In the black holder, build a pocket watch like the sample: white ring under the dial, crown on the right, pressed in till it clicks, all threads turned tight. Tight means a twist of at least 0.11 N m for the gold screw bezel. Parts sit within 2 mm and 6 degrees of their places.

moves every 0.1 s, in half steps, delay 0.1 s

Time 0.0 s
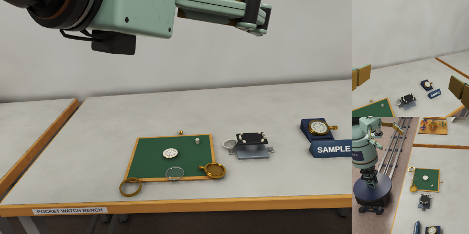C528 R509516360552532579582505444176e418384264

hold
R502512503
R506530508500496500489
R511554514497488500500
R516572518497478500487
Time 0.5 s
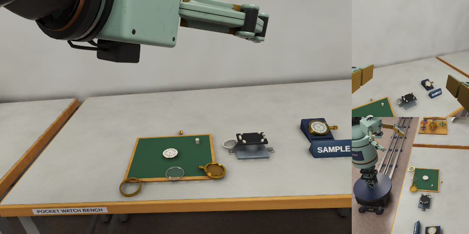C528 R510521362550532581584504446165e425387268

R516580521496468501500
R516580521496462501487
R512576519494460499500
R512576519493460501487
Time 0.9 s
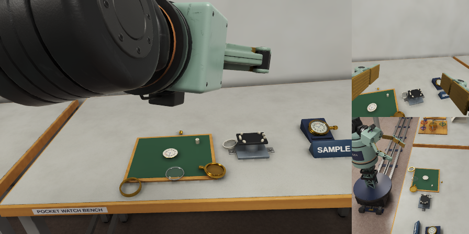C528 R513537366529535589595502468143e449398272

R512578519493460501500
R513576517494462502487
R513576517493462501500
R512576519493462501487
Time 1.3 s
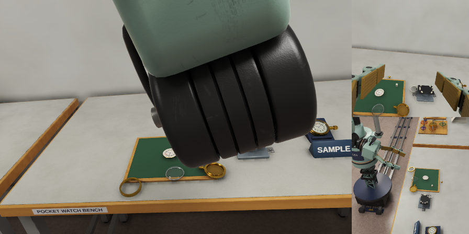C528 R515553370504539592600502495122e470411275

R512576519493462501500
R512576519493462501487
R512574519494462499500
R512574519494464499487
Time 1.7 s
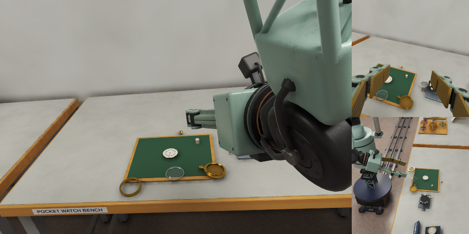C528 R518569374477543587597503524100e487427281

R510576520494464499500
R509576521493464498487
R509576518493464498500
R508576519493464498490
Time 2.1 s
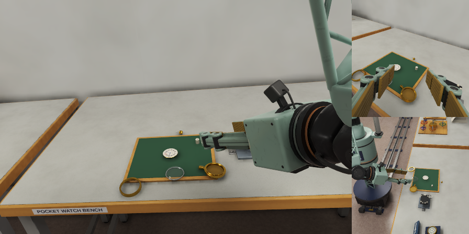C528 R520585378455547575587504550078e500445289

R508576519494466499500
R504576522494470499500
R500564520497480500500
R498548517499492498500
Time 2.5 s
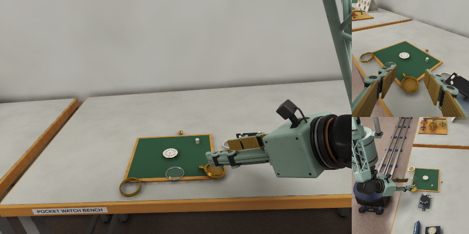C528 R521600382438550561573507568070e508464300

R497528510
R498512504500502497500
hold
hold
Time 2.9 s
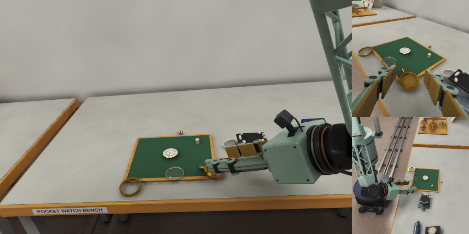C528 R521604383438550560572506569070e509468301

R498500501
R495512506
R489524511500500503500
R485530514
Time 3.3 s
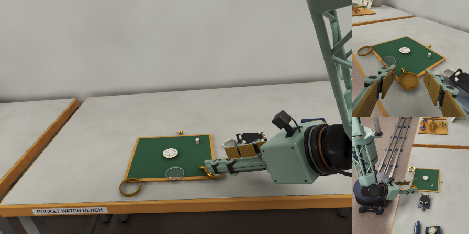C528 R520606384438550561573507569070e509469302

R487530513
R489522509
R494514505
R497506502
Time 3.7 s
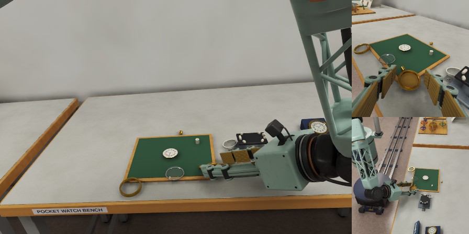C528 R517611386438549560572507569070e510473305

hold
hold
R502500499500500500484
hold
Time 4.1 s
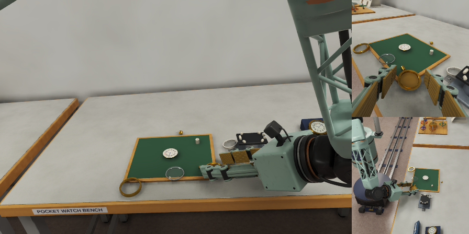C528 R517612386438550561572507569070e510473305

R500500500
hold
hold
hold
R500500500500500500495
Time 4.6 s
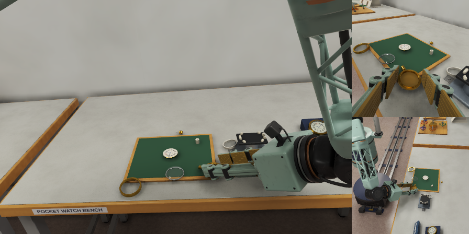C528 R517612386438550561572507569058e510473305

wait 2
R500480500499500498500
R501462502498496491500
R505454504493482468500
R509460508486466445500
R510468513485454431500
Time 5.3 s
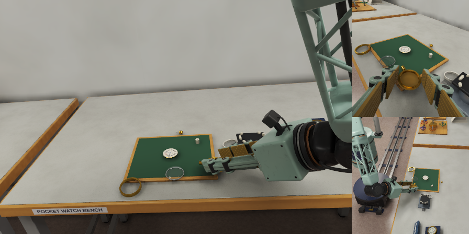C528 R518605387441559555568499574058e501460307

R514474515485450425500
R515480516491446426500
R515480516492444428500
R515482516495440431500
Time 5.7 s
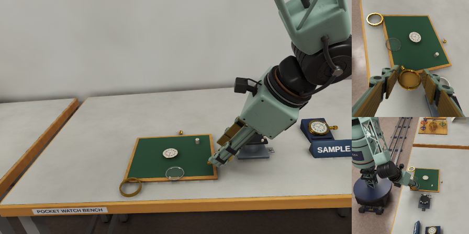C528 R521600389462587532531479593058e482441315

R516482518495436435500
R519484518496432440500
R519486521496428442500
R519486521495424448500
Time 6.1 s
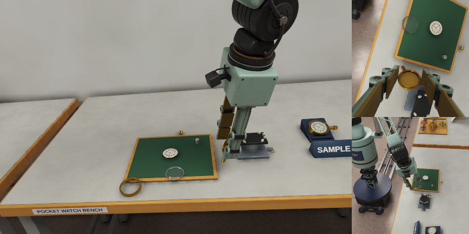C528 R525597393491598519476479595058e467431320

R517486522492422453500
R520488522488420461500
R520490525483420465500
R521492524478420472500
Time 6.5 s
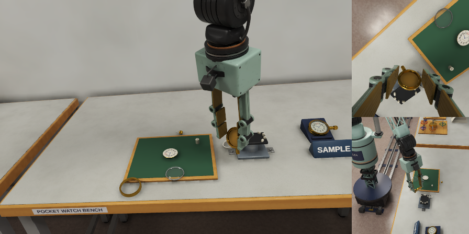C528 R529594397512598515426499567058e459429325

R520494522473420475500
R520494522466420479500
R520496525461424479500
R521498524452428481500
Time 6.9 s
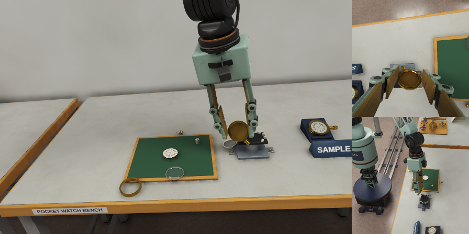C528 R533592402521598504403521513058e456433332

R523498523447432480500
R520500522440436478500
R520502522436442476500
R520506522431446473500
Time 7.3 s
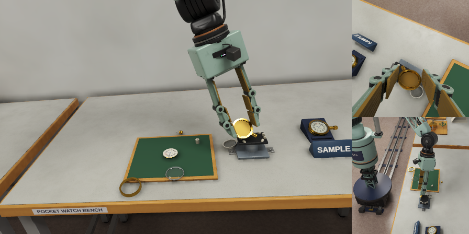C528 R537592406535592481413524457058e452445347

R522508521430452471500
R520514522431458470500
R516518521438468469500
R511524514456478476500
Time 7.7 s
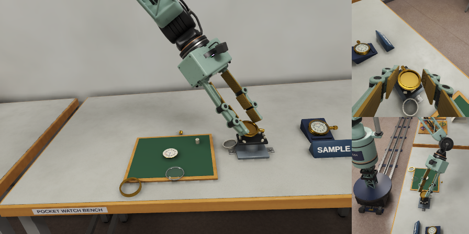C528 R541594411557570458435507424058e446466366

R505526506475488484500
R502520499491494492500
R500512500498498497500
hold
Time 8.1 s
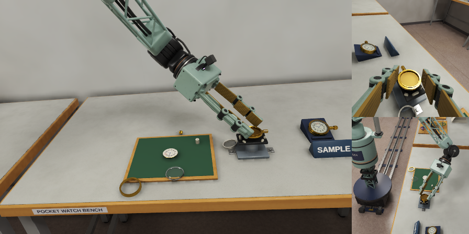C528 R543598412568556452442501419058e445475372

hold
hold
hold
R499502498498498501500
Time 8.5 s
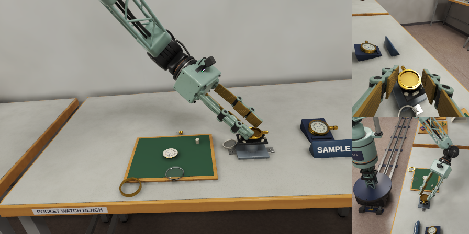C528 R543598412567556452442500419058e445475372

R499506498
R499508498
R500510500
R500510500
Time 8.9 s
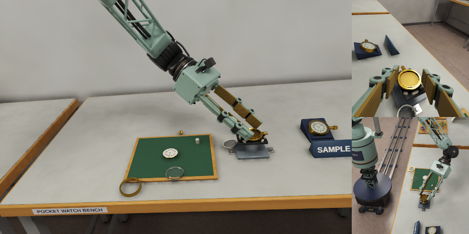C528 R542599412568556452442499418058e445476372

R500508500
R500504500
R500502500
hold
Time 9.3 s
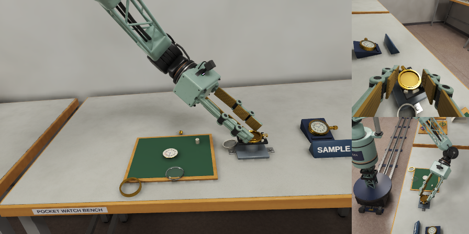C528 R543601412568556452442500418058e445477372

hold
R500502500500500500510
hold
hold
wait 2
